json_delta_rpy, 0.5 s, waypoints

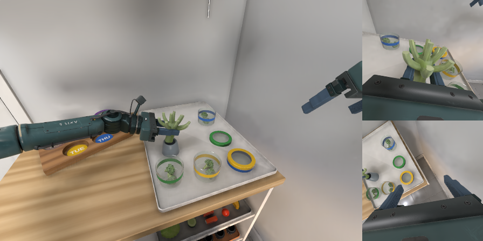R 493 -261 1111, 51 13 -85, 23 -97 -2, 105. L 552 131 951, 40 -87 -29, -91 -42 0, 32. Base. Head 12 33. Camera 117 18 1279, 82 17 -54, 20 -98 0

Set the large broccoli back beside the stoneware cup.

{"right": {"position": {"x": 0.2, "y": -0.1, "z": -0.3}}, "left": {"position": {"x": 3.4, "y": -8.3, "z": -15.6}, "rotation": {"roll": -2.9, "pitch": -1.1, "yaw": 0.1}, "grip": 0.18}, "base": {"forward": 0.0, "left": 0.1, "turn_left": 0.0}}
